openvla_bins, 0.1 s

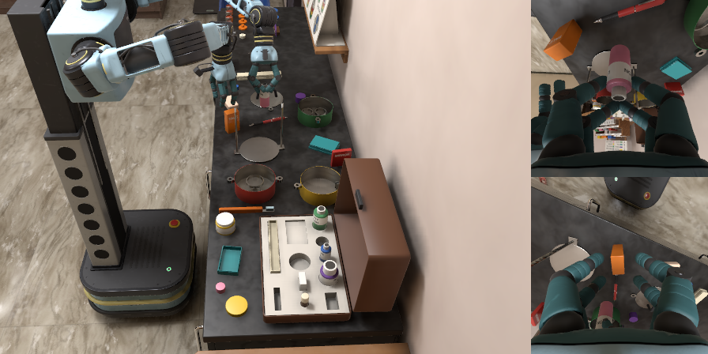R -132 -254 1576, -1 74 67, -43 -61 66, 40, tips 19 -28 131, 19 28 131, -19 28 131, -19 -28 131. L -1 -279 1569, 3 98 22, 100 -5 7, 25, tips 18 20 130, 19 -21 131, -19 -6 126, -19 6 126. Base. Camera 1013, 0 -74 -68

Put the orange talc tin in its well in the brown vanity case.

133 130 132 128 128 128 91 128 128 128 128 128 128 128 128 128 128 128 128 142 127 119 128 121 122 24 128 128 128 128 128 128 128 128 128 128 128 128 128 128 128
